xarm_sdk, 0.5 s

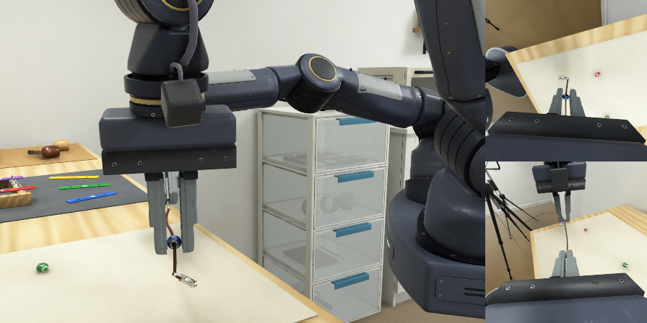R 457 389 85, -40 78 -48, 89 45 0, 2. L 390 520 79, 5 -12 -99, 90 44 -1, 13. Camera 216 897 230, 27 -94 -19, -96 -27 -1
right.set_servo_cartesian([457.1, 388.5, 84.6, -179.9, -61.4, 116.6])
right.set_gripper_position(19)
left.set_servo_cartesian([389.7, 520.5, 79.1, -179.5, 7.4, 116.1])
left.set_gripper_position(103)

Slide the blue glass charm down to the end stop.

right.set_servo_cartesian([468.4, 365.5, 48.9, -180.1, -59.9, 117.0])
right.set_gripper_position(3)
left.set_servo_cartesian([397.5, 505.4, 42.1, -179.5, 7.0, 116.5])
left.set_gripper_position(75)
